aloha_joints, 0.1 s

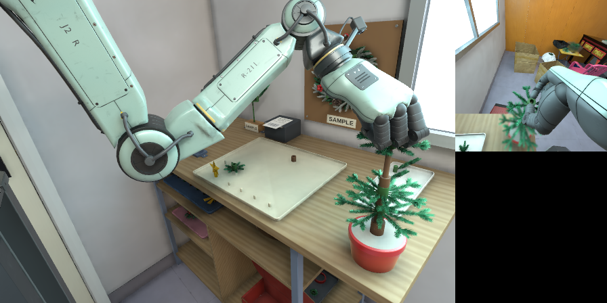R joints 16 8 117 -36 -99 81, 534 -251 286, 36 -8 -93, -23 -97 0, 6, tips 23 37 129, 24 71 131, 8 53 81, -13 50 72. Torso joints 833. Camera 73 -480 521, 44 78 -44, 84 -54 -12
[0.276, 0.137, 2.036, -0.636, -1.723, 1.408, 0.05, 0.023, 0.037, 0.129, 0.024, 0.071, 0.131, 0.008, 0.053, 0.081, -0.013, 0.050, 0.072, 0.833]

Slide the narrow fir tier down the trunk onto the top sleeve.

[0.276, 0.128, 2.024, -0.634, -1.706, 1.420, 0.02, 0.023, 0.040, 0.128, 0.025, 0.068, 0.129, 0.008, 0.053, 0.081, -0.013, 0.050, 0.072, 0.833]
